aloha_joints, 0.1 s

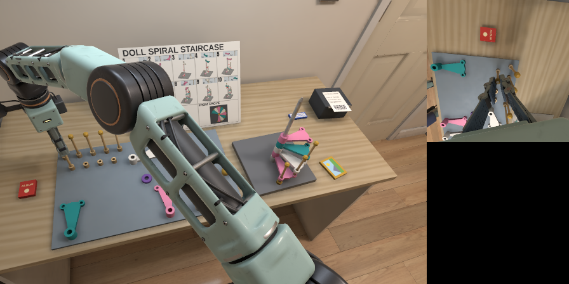R joints -13 67 21 48 -21 68 111, 658 249 118, 0 0 -100, 99 15 0, 13. Torso joints 366. Base. Camera 62 152 770, 52 -37 -77, -47 -88 10
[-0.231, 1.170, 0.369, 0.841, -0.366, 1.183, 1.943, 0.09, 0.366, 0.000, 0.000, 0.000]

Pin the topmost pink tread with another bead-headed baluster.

[-0.231, 1.165, 0.369, 0.842, -0.364, 1.188, 1.943, 0.06, 0.366, 0.000, 0.000, 0.000]
